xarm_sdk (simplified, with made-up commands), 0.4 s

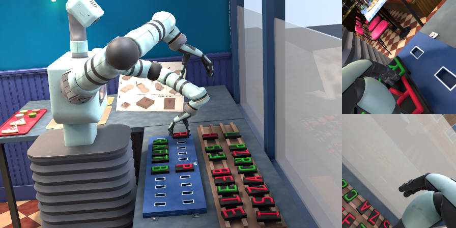R 440 -176 427, 0 0 -100, 100 0 0, 81, tips 13 -10 103, 18 89 104, 3 90 105. L 379 244 59, -1 0 -100, 100 -1 -1, 68, tips 12 1 106, 18 -79 106, 4 -79 105. Base. Camera 349 -1604 743, 0 95 -30, 100 -2 -8
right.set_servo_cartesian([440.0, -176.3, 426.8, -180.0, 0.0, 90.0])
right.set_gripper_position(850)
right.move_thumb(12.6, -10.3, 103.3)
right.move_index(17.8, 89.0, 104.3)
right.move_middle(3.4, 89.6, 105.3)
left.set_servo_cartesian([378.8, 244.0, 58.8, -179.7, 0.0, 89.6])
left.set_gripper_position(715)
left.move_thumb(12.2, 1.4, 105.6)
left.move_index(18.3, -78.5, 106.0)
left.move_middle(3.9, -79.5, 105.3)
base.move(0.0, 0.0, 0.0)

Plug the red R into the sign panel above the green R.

right.set_servo_cartesian([439.9, -176.4, 426.8, -180.0, -0.1, 90.0])
left.set_servo_cartesian([378.9, 244.0, 49.8, -180.1, 0.0, 90.8])
left.set_gripper_position(559)
left.move_thumb(15.0, -39.7, 101.6)
left.move_index(16.7, -51.3, 104.0)
left.move_middle(3.4, -64.0, 103.2)
base.move(-0.2, 0.1, 0.0)
